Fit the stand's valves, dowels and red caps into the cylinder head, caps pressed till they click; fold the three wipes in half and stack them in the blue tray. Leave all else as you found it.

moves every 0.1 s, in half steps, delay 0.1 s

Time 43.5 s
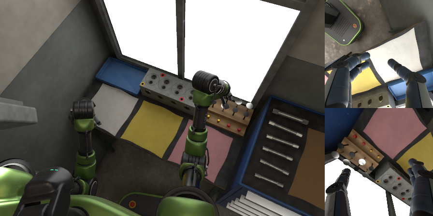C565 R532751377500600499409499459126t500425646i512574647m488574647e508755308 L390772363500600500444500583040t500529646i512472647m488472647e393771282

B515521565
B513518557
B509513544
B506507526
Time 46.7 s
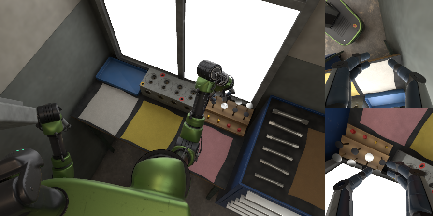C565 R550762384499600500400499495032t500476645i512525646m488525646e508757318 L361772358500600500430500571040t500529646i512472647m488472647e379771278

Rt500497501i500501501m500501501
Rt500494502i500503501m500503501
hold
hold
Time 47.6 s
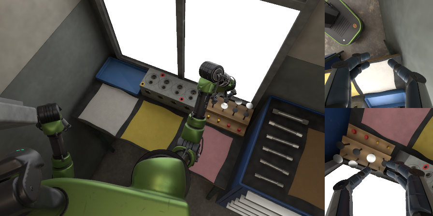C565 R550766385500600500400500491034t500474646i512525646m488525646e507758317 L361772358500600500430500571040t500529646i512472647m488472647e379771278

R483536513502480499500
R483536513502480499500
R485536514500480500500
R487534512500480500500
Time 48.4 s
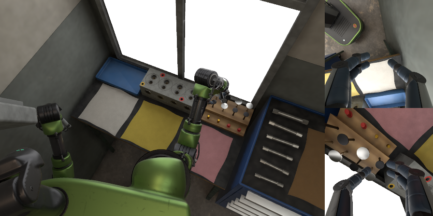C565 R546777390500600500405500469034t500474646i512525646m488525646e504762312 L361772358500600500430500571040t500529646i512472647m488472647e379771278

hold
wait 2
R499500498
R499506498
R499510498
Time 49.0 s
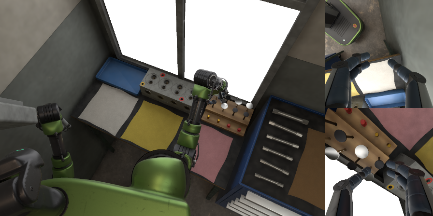C565 R546778390500600500405500468034t500474646i512525646m488525646e504762312 L361772358500600500430500571040t500529646i512472647m488472647e379771278

R499512496
R499512496
R499512496
R499512498
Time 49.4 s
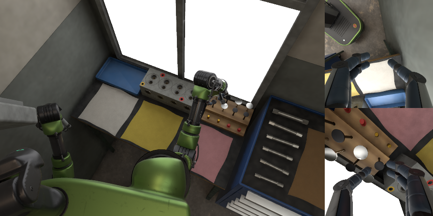C565 R545781390500600500405500468034t500474646i512525646m488525646e504762310 L361772358500600500430500571040t500529646i512472647m488472647e379771278

R499512498
R500512500
R499512498
R499510498500498500500
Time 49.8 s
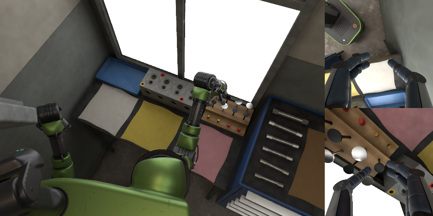C565 R546783390500600500405500468034t500474646i512525646m488525646e503763310 L361772358500600500430500571040t500529646i512472647m488472647e379771278

R499508498
R499504498
hold
hold
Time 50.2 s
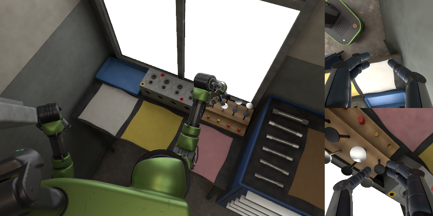C565 R546785390500600500406500467034t500474646i512525646m488525646e503763309 L361772358500600500430500571040t500529646i512472647m488472647e379771278

hold
Rt500505500i500496500m500496500
hold
Rt500505500i500496500m500496500
Rt500505500i500496500m500496500
Rt500505500i500496500m500496500
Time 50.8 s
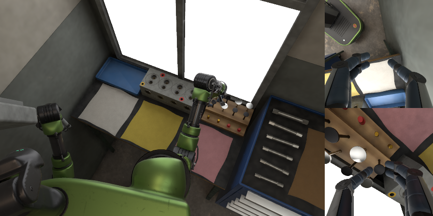C565 R546785390500600500406500467025t500479646i512521646m488521646e503763309 L361772358500600500430500571040t500529646i512472647m488472647e379771278

Rt500505500i500496500m500496500
Rt500501500i500496500m500501500
Ri500496500m500501500
Rt500506498i500497499m500496499
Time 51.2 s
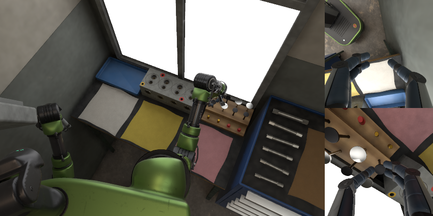C565 R546785390500600500406500467020t500482646i512518647m488520647e503763309 L361772358500600500430500571040t500529646i512472647m488472647e379771278

Rt500511496i500495498m500492498
hold
Rt500510496i500493497m500491497
hold
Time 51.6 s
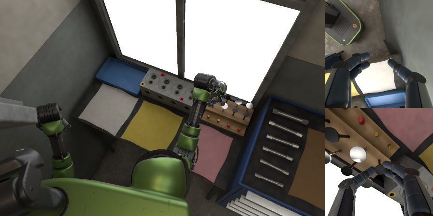C565 R546785390500600500406500467017t500484645i512517646m488520647e503763309 L361772358500600500430500571040t500529646i512472647m488472647e379771278

Rm500490497
Rt500510496
hold
R499494498i500492498m500490497
R499484498t500511496m500489497
R499474498
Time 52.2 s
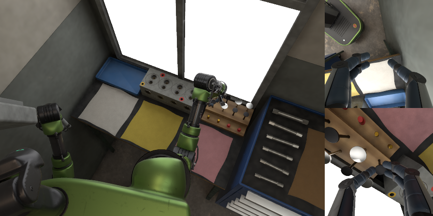C565 R546784390500600500406500467017t500484645i512517646m488519647e503763309 L361772358500600500430500571040t500529646i512472647m488472647e379771278

R499468498i500492497
R499464498i500491497m500489496
R499464498m500488496
R499464498t500512496
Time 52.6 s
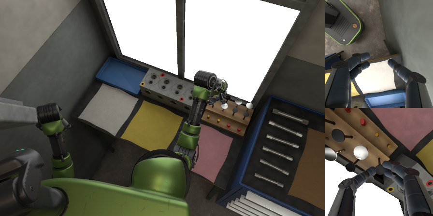C565 R546779390500600500406500467016t500484645i512516646m488519647e504762311 L361772358500600500430500571040t500529646i512472647m488472647e379771278

R499466496498502501500t500512495
R499470498t500513495
R499480498
Ri500490496m500487496
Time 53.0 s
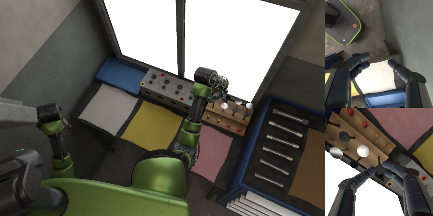C565 R546774390500600500405500468016t500485645i512516646m488519647e505761314 L361772358500600500430500571040t500529646i512472647m488472647e379771278

hold
hold
R499482498
R499466498
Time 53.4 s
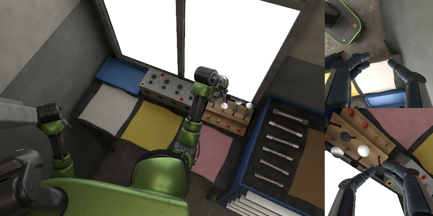C565 R546773390500600499405500468016t500484645i512516646m488519647e505760314 L361772358500600500430500571040t500529646i512472647m488472647e379771278

R499444498
R498432499501498498500
R492428500
R482436501
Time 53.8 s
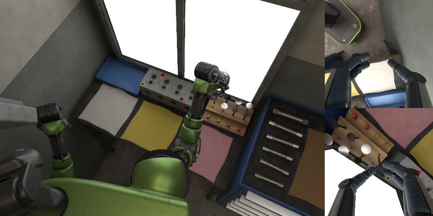C565 R545763390501600500406501467016t500484645i512516646m488519647e506758318 L361772358500600500430500571040t500529646i512472647m488472647e379771278

R464452506
R446470508
R433486512
R425494514
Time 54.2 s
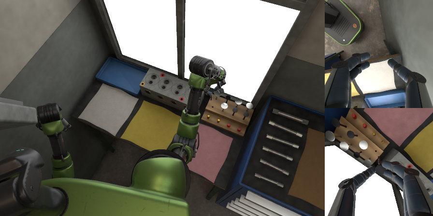C565 R538757392501600500406501467016t500484645i512516646m488519647e504756322 L361772358500600500430500571040t500529646i512472647m488472647e379771278

R421498515
R421498515
R427500513501500502500
R437500511
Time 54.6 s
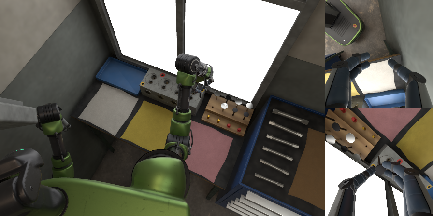C565 R525757395501600500406501467016t500484645i512516646m488519647e498756323 L361772358500600500430500571040t500529646i512472647m488472647e379771278

R450500507
R464498506
R478498502
hold
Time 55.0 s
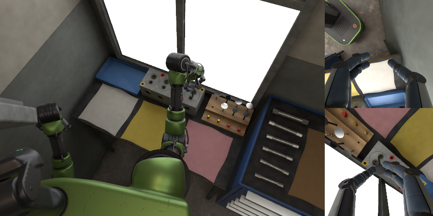C565 R517757397500600500406500467016t500484645i512516646m488519647e495756324 L360772358500600500430500571040t500529646i512472647m488472647e379771278

hold
hold
R499500498501500502500
R501504498501500504500m500486495
R501508498502500506500
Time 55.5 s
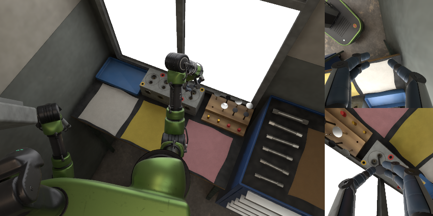C565 R517757397499600500406500467016t500484645i512516646m488519647e495756324 L360772358500600500430500571040t500529646i512472647m488472647e379771278

R501510498502500506500
R501512498502500506500
R501516498
R501518498501500504500
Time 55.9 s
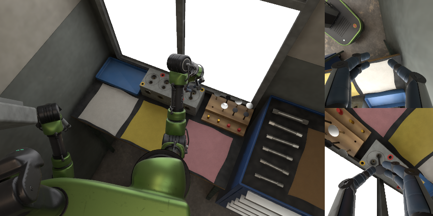C565 R517760397496600501406497467016t500484645i512516646m488519647e495756323 L361772358500600500430500571040t500529646i512472647m488472647e379771278

R499518498
R500514500
R499510498
R499506498
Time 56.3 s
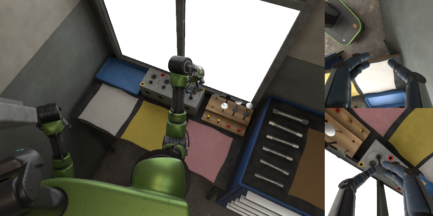C565 R517763397495600501406496467016t500484645i512516646m488519647e496757321 L361772358500600500430500571040t500529646i512472647m488472647e379771278

hold
hold
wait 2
R499502498
R499504498
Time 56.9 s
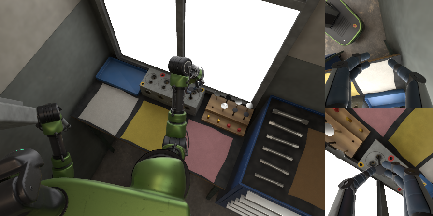C565 R517763397495600501406496467016t500484645i512516646m488519647e496758321 L361772358500600500430500571040t500529646i512472647m488472647e379771278

R499508498
R499508498
R499508498
R499508498502500499500
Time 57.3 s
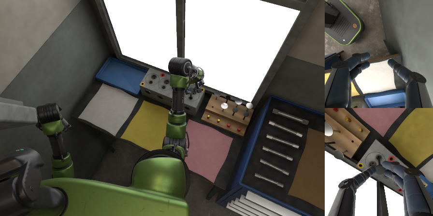C565 R517765397495600501406496467016t500484645i512516646m488519647e495758320 L361772358500600500430500571040t500529646i512472647m488472647e379771278

R499508498
R499508498
R499508498
R499508498
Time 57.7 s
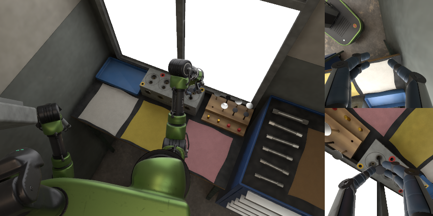C565 R517767397495600502406496467016t500484645i512516646m488519647e495759319 L361772358500600500430500571040t500529646i512472647m488472647e379771278

R499510498t500512496
R499510498
R501510496500502500500
R501508498
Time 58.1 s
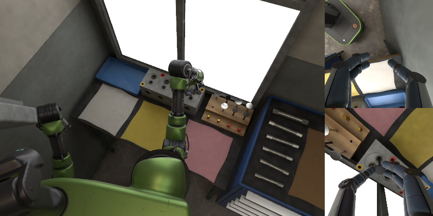C565 R517769397495600502406496467016t500484645i512516646m488518647e495759318 L361772358500600500430500571040t500529646i512472647m488472647e379771278

hold
R499500498
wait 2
R499500498
R499504498
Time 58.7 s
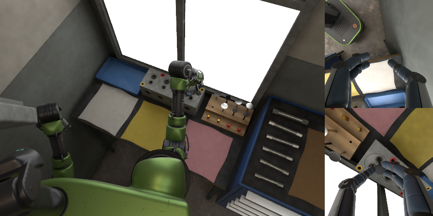C565 R517770397495600502405496468016t500484645i512516646m488518646e495759318 L361772358500600500430500571040t500529646i512472647m488472647e379771278

R499510498
R499512498
R499512498
R499512498
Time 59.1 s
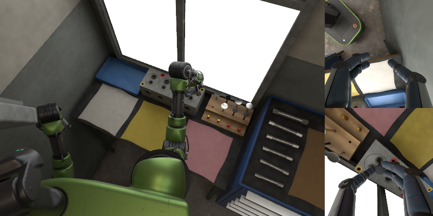C565 R517772397495600502405496468016t500484645i512516646m488518646e495760317 L361772358500600500430500571040t500529646i512472647m488472647e379771278

R499512498
R499514496
R499514496
R499514496
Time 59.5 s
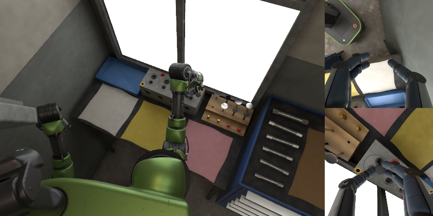C565 R517774397495600502405496468016t500484645i512516646m488518646e495761316 L361772358500600500430500571040t500529646i512472647m488472647e379771278

R499512498t500513495i500492497m500486494
R499512498
R499512498500498500500
R499512498
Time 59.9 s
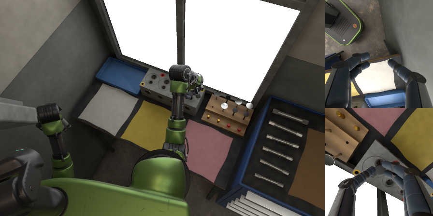C565 R517777397495600502405496468016t500484645i512516646m488518646e495761315 L361772358500600500430500571040t500529646i512472647m488472647e379771278

R499512498
R499512498
R499512498
R499512498
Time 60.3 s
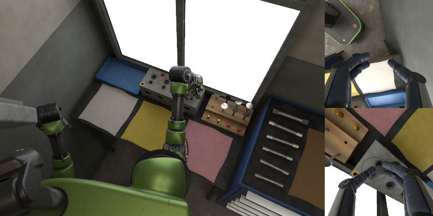C565 R517779397495600502406496467016t500484645i512516646m488518646e495762314 L361772358500600500430500571040t500529646i512472647m488472647e379771278

R499512498
R499512498
R499508498
hold
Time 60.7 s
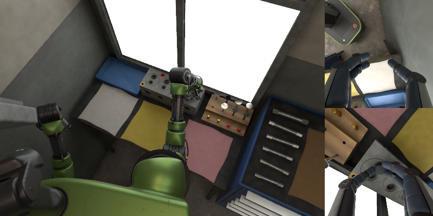C565 R517781397495600502406496467016t500484645i512516646m488518646e495762313 L361772358500600500430500571040t500529646i512472647m488472647e379771278

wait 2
Rt500507498i500495499m500493498
Rt500501500i500499500m500499500
Rt500499500i500501500m500501500
Rt500497500i500502500m500502500
Rt500497499i500504499m500503499
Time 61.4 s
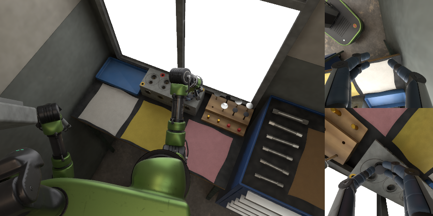C565 R517782397495600502406496467020t500482646i512517646m488520647e495762313 L361772358500600500430500571040t500529646i512472647m488472647e379771278

Rt500492500i500507500m500507500
Rt500489500i500510500m500509500
Rm500506501
Ri500506501
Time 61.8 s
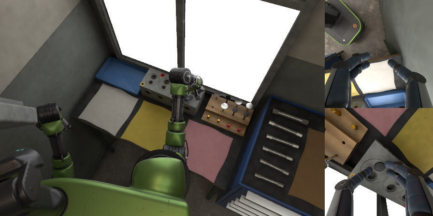C565 R517781397495600502406496467036t500473646i512525646m488527646e495762313 L360772358500600500430500571040t500529646i512472647m488472647e379771278

Rm500501500
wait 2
R503490497m500501500
R509480495
R521470492
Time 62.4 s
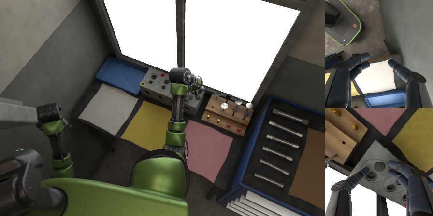C565 R517781397495600502406496467042t500470646i512529647m488529647e495762313 L360772358500600500430500571040t500529646i512472647m488472647e379771278

R534468489
R553472482499500498500
R572480476499500496500
R586490473
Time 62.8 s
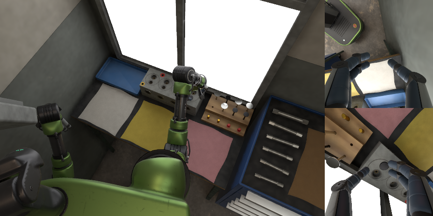C565 R524776395496600502406497467042t500470646i512529647m488529647e498762314 L360772358500600500430500571040t500529646i512472647m488472647e379771278

R596496470499500496500
R601498469499500496500
R601498469498502494500
R598500472
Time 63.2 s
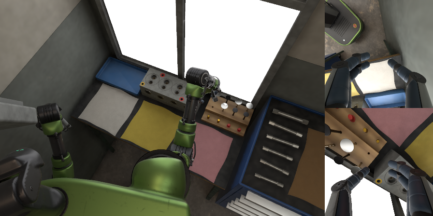C565 R540775390498600501406498467042t500470646i512529647m488529647e504762312 L361772358500600500430500571040t500529646i512472647m488472647e379771278

R588502474499500496500
R573506478499500496500
R553510482
R534510487
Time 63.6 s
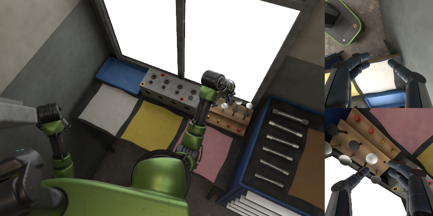C565 R555776386500600500405500467042t500470646i512529647m488529647e508761310 L361772358500600500430500571040t500529646i512472647m488472647e379771278

R518508491
R509504495
hold
hold
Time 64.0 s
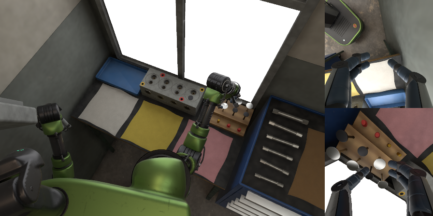C565 R559778385500600500405500468042t500470646i512529647m488529647e509762310 L361772358500600500430500571040t500529646i512472647m488472647e379771278

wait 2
R498502499
R498506499
R498510499
R498512499
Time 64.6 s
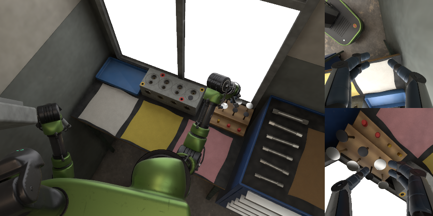C565 R559779385500600500405500468042t500470646i512529647m488529647e509762309 L361772358500600500430500571040t500529646i512472647m488472647e379771278

R499514498
R499514498
R499512498
R498512499
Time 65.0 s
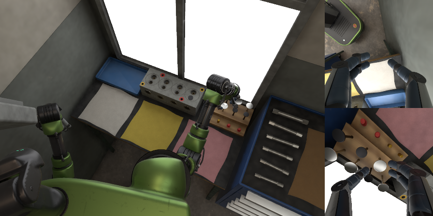C565 R559781385500600500405500468042t500470646i512529647m488529647e508762308 L361772358500600500430500571040t500529646i512472647m488472647e379771278

R498512499
R498512499
R499510498
R499508498
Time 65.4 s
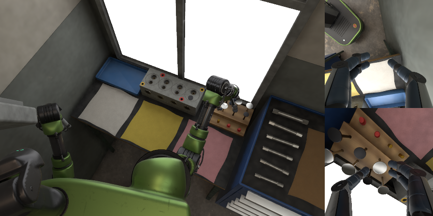C565 R558784385500600500405500468042t500470646i512529647m488529647e508763308 L361772358500600500430500571040t500529646i512472647m488472647e379771278

R499506496
hold
hold
hold
